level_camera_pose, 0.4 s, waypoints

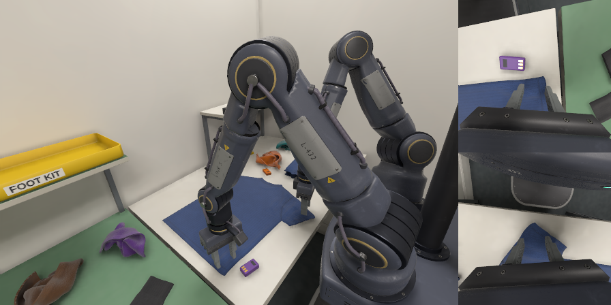R 234 523 622, 0 100 0, -51 0 -86, 42. L -62 524 430, 0 100 0, -84 0 -54, 43. Base. Camera 563, -4 41 91, 100 9 0
R558631405500600500449500414042 L485631357500600500416500446043 B500500500

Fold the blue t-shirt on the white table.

R558630406500600500491500400042 L484630358500600500401500488043
